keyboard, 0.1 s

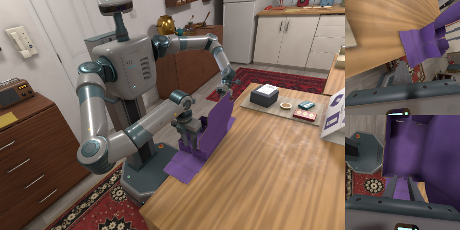R 2 614 608, 8 99 9, 78 -1 -62, 37. L 209 693 945, -33 69 -64, -56 -69 -46, 0. Base. Camera 1488, -8 58 81, 99 13 0

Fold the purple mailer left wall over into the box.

R> z3 L> f1 s1
